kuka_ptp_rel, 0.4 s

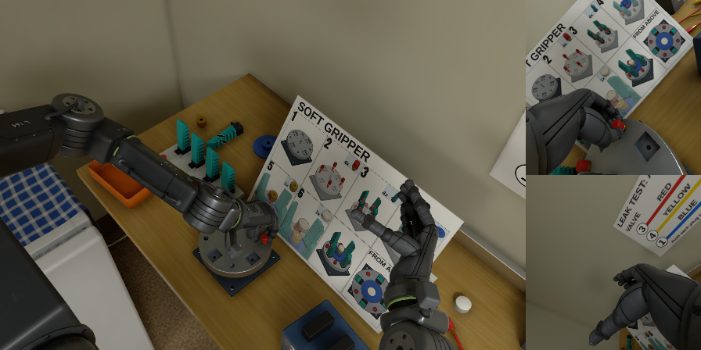R joints 9 53 3 116 106 -31 62, 513 -231 444, 17 97 17, 98 -15 -14, 81, tips 13 -10 103, 18 89 104, 3 90 105, -11 90 102, -24 88 86. L joints 59 24 -94 97 18 -64 78, 511 -1 86, 8 -2 -100, -97 22 -8, 6, tips 12 -29 103, 21 -48 105, 5 -46 105, -9 -36 47, -18 -35 43. Torso joints 919. Base. Camera 118 -403 998, 43 45 -78, 72 -69 0

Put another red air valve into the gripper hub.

R: PTP_REL {A1 -0.40, A2 0.15, A3 0.33, A4 0.42, A5 -0.04, A6 0.15, A7 0.17}
L: PTP_REL {A1 0.54, A2 0.34, A3 0.42, A4 1.43, A5 0.56, A6 -1.16, A7 -0.21}
L: GRIP(8.2)
L: SET_thumb({thumb_x -2.5, thumb_y 17.2, thumb_z 5.8})
L: SET_index({index_x 2.5, index_y -10.8, index_z 3.4})
L: SET_middle({middle_x 0.3, middle_y -8.3, middle_z 2.8})
